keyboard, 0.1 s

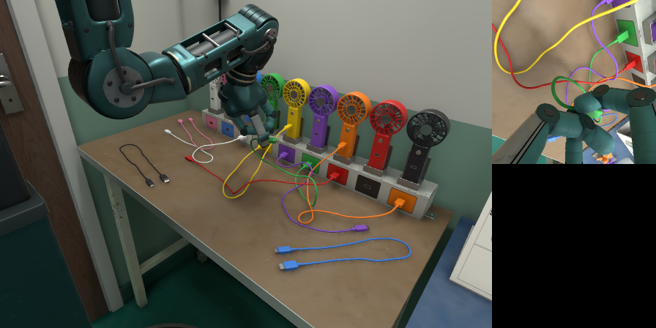R 40 309 618, 37 93 4, 90 -35 -27, 16, tips 0 30 105, 8 5 133, -8 5 132. Base. Camera 439, 1 50 86, 100 -1 0

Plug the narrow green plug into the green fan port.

> w11 k1 q5 l1 x15
